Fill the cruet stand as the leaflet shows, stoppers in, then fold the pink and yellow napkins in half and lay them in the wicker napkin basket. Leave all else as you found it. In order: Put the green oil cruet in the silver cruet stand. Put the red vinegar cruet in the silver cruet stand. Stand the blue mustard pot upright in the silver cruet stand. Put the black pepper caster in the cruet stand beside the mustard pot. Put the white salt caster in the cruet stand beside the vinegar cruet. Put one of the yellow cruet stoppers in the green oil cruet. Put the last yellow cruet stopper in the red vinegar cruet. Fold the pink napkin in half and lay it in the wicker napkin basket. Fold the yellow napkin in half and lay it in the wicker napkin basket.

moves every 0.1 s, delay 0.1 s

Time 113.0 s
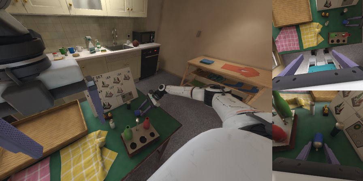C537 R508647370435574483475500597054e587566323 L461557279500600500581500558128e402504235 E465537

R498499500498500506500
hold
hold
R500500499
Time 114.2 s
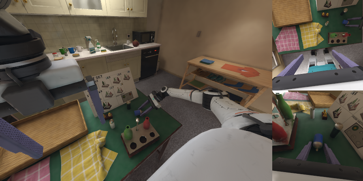C537 R508648370430569482475500597052e586568322 L461557279500600500582500558128e402504235 E465537

R500500500500500500492
hold
R500500500500500500492
hold
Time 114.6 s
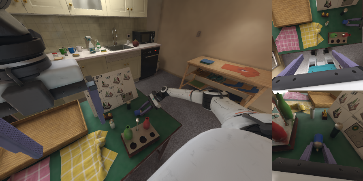C537 R508648370430569482475500597040e586568322 L461557279500600500582500558128e402504235 E465537

R500500500500500500492
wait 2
R500494499 L496499497
R500485499 L492498494
R500471501 L486496490
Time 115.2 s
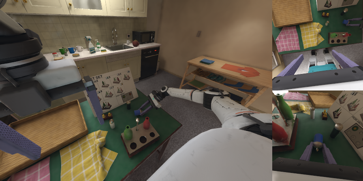C537 R508645369430569482475500597040e587566322 L459556277500600500581500558128e400504233 E465537

R500459501e514478500 L483494488
R500451500e516474499 L485495489
R500447499 L490497492
R501446498 L495499496
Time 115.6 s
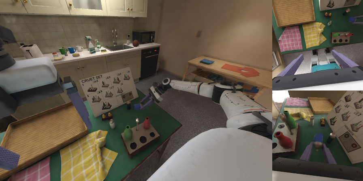C537 R508625370430569482475500597040e594556321 L453554273500600500581500558128e396504228 E465537

R502448497500499500500
R505460490502497496500 L500500500
R508473483504496492500
R510486479505495488500
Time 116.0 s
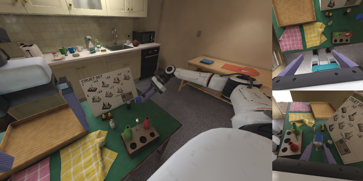C537 R510607365435574482472498596040e600548319 L453554273500600500582500558128e396504227 E465537

R512494479506493485500
R512499479507493484500
R512500478507493484500
R512500478506493484500
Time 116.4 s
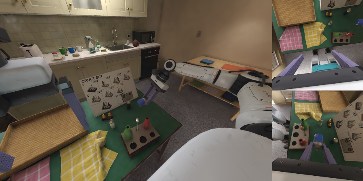C537 R515605356457589486462496592040e602545317 L453554273500600500581500558128e396504227 E465537

R512499478506493485500
R511499478506493485500
R509499478507493484500
R507499478507494484500
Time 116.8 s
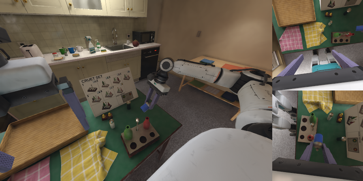C537 R520605346480598492452497588040e601544319 L453554273500600500582500558128e396504227 E465537

R505498478507494484500e484499512
R503497479507493485500
R501497480509493486500
R499498481510494487500
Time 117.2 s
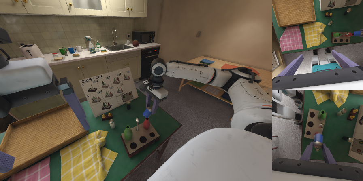C537 R522604337504600504443499582040e593545324 L453554273500600500582500558128e396504227 E465537

R497497482511494487500
R495496482511493487500e465498518
R494496483511493487500e458490518
R493496484511494487500e453485517
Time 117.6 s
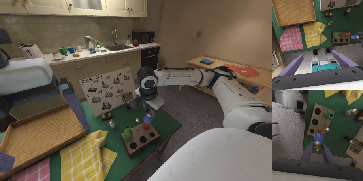C537 R520602329522595523434497575040e578544332 L453555273500600500581500558128e396504227 E465537

R492497484511494487500e449483515
R491498484511493488500e443479510 Le500501500
R490500483510493487500e438475505
R491502484510494487500e436477499
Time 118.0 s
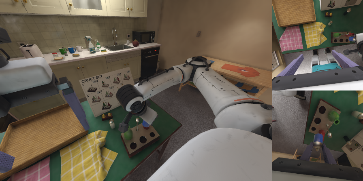C537 R516601322536583542426498568040e553535336 L453554273500600500582500558128e396504228 E465537

R491508485510494488500e436483493
R490523484507496493500e443491489
R491537484503498497500e450494486
R494544490e462498487
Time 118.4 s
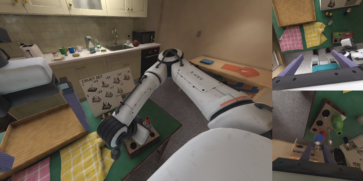C537 R512611316543572554422500563040e526530331 L453554273500600500581500558128e396504228 E465537

R497543496e477509492
R499532499
R500519499
R500509499
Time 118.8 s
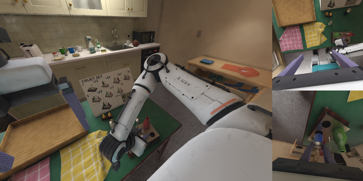C537 R511625315543573553422500563040e520534329 L453554273500600500582500558128e396504227 E465537

hold
hold
hold
R501503501
R501507502500500499500
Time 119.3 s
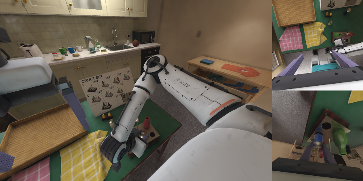C537 R511626315543573553422500563040e520535329 L453554273500600500582500558128e396504227 E465537

R501509501
R500510500
R500514500
R500517500
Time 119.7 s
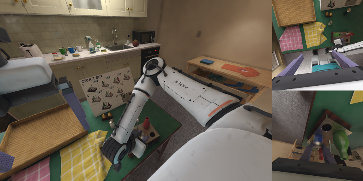C537 R512630315543573553422500563040e519539329 L453554273500600500582500558128e396504228 E465537

R500515499
R499511499
R500505500
R500504500
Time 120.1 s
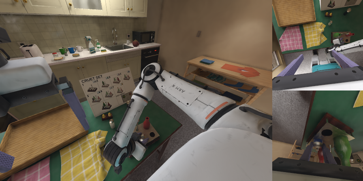C537 R512635315544572554422500563040e517542328 L453554273500600500581500558128e396504228 E465537

hold
hold
R500504500499500501510
hold
hold
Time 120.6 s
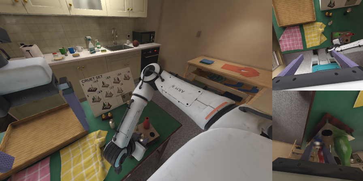C537 R512635315543572554422500563043e517542328 L453554273500600500582500558128e396505228 E465537

hold
hold
hold
hold
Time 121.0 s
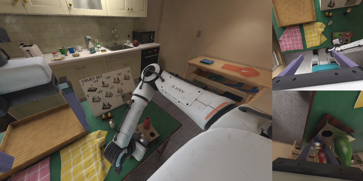C537 R512636315543573553422500563050e518543328 L453554273500600500581500558128e396504228 E465537

hold
R500494500
R500486500
R500474500
R500463500
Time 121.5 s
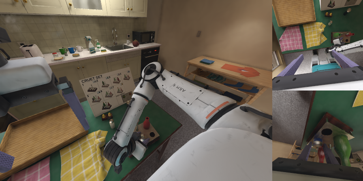C537 R512632315543573553422500563050e519538329 L453554273500600500582500558128e396504227 E465537

R500455500
R500451502500500499510e508459498
R498452508500500500500e513456497
R494457516498499501500e524457498
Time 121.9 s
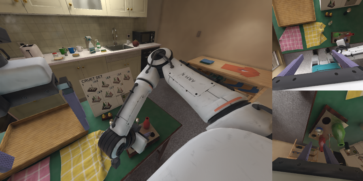C537 R511612316543573553422500563050e525522329 L453554273500600500582500558128e396505228 E465537

R489473529493495503500e539471503
R484490541489492505500e549487508
R482500546488491507500e549499508
R481503547488490507500e544504506
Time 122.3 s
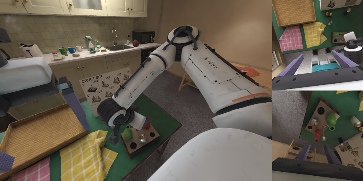C537 R506602330534582546417503556060e544514332 L453554273500600500582500558128e396505227 E465537

R480503547488490507500e537508504
R480503547488490508500e529510503
R481506546488490508500e521512503
R481510546488490508500e511514503
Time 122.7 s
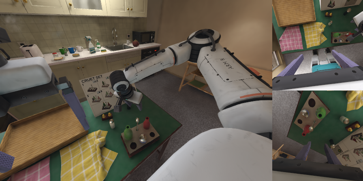C537 R498604350518593533410502543060e557518333 L453554273500600500582500558128e396504227 E465537

R482516545490492506500
R483521543492494504500
R484527540494495503500
R486531537496496502500
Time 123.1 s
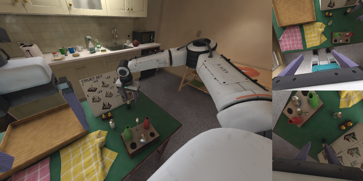C537 R490610370508598520406501533060e553526335 L453554273500600500581500558128e396504227 E465537

R487532533497497502500
R488530528498497502500
R492522519499498501500
R495514510499499500500
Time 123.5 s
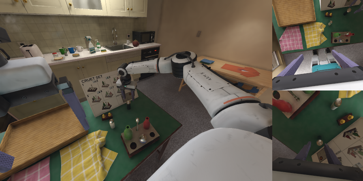C537 R486623383505599515404500529060e543536336 L453554273500600500582500558128e396504227 E465537

R497507504
hold
R499501500
hold
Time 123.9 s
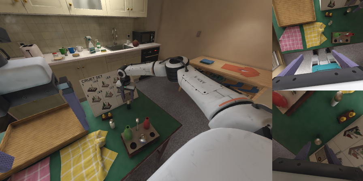C537 R484625385505599514404500528060e541538336 L453554273500600500582500558128e396504228 E465537

hold
R500505500
R500510500500500500492
R500518500e497507499
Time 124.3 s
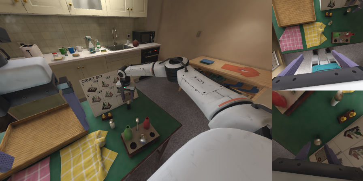C537 R485628385505599514404501528060e541539336 L453554273500600500582500558128e396504228 E465537

R500523500e494509499
R500522500
R500518500
R500514500
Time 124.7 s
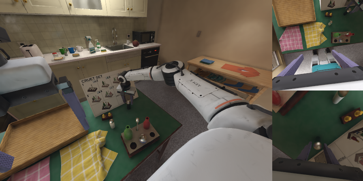C537 R485637385505599514404501528052e539543335 L453554273500600500581500558128e396504227 E465537

R500510500
R500505500
R500501500500500501497
hold
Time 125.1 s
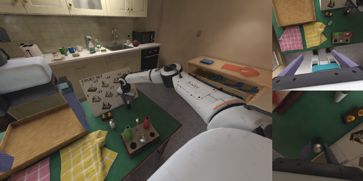C537 R485639385504599514404500528052e538545335 L453554273500600500582500558128e396504227 E465537

hold
hold
R500500500500500500492
hold
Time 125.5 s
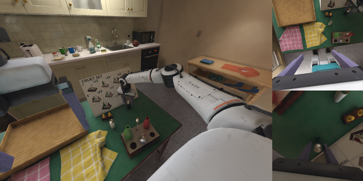C537 R485639385504599514404500528041e539545335 L453554273500600500582500558128e396504227 E465537

R500500500500500500492
hold
R500500500500500499492
hold
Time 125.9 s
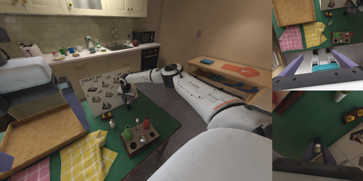C537 R485639385504599514404500528035e538545335 L453554273500600500582500558128e396504227 E465537

hold
hold
R500494500
R500487498
R498477491
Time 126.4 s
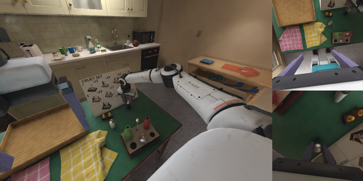C537 R485638385505599514404500528035e539543335 L453554273500600500582500558128e396504227 E465537

R496470481e513476502 Le500499500
R493469469e514474501
R491473458500500500500e513476500
R490476454e510479499
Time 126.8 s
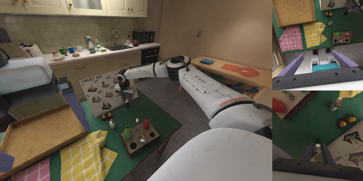C537 R482626375504599515404500528035e545533336 L453554273500600500582500558128e396505227 E465537

R492476454e505483499
R493475454e504482498
R496475453e504481497
R501476453e506483497 L500500500
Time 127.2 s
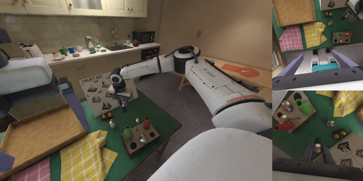C537 R479615355504599515404500528035e547525335 L453554273500600500582500558128e396505227 E465537

R505475453e507484497
R509474454e508483496
R512475455e509484496
R516476457e511483495
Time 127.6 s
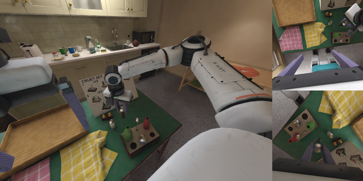C537 R482604334504599515404499528035e551517333 L453554273500600500581500558128e396504227 E465537

R520476458
R522478457
R522484457
R520505463
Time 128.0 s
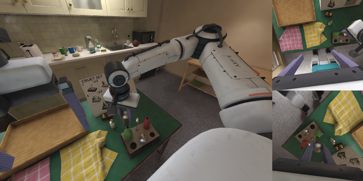C537 R490594315504599515404499528035e557511331 L453554273500600500582500558128e396504227 E465537

R516527471e494507503
R509543483e486514505
R502549493
R500548498
